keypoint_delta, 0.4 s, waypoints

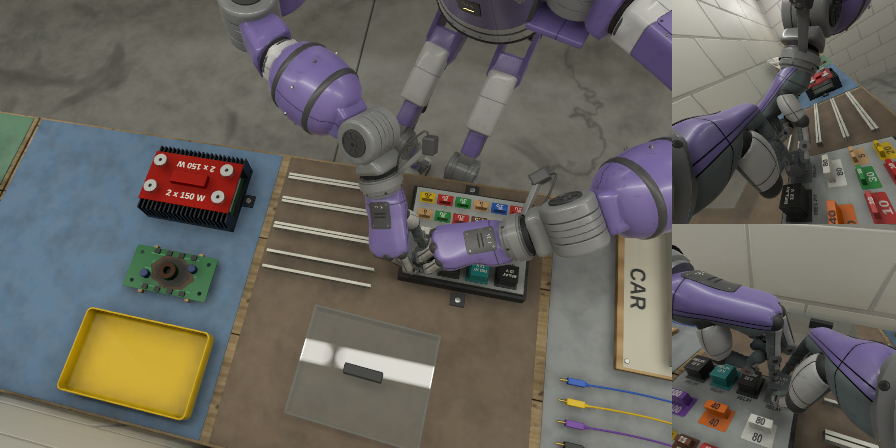R 66 763 250, 45 88 -13, -25 -1 -97, 13, tips 15 28 124, 15 66 125, 6 45 63, -11 43 56. L 83 746 246, -35 94 5, 93 34 11, 0, tips 21 -44 81, 17 -48 125, 6 -43 74, -10 -40 66. Base. Camera 827, -9 92 38, 100 9 0

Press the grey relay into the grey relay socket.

R500505500498500488504500513t501510498i502491498m500500501r500500500 L499516501501500501501500501t500500500i499499500m500500499r500500501 B500500500
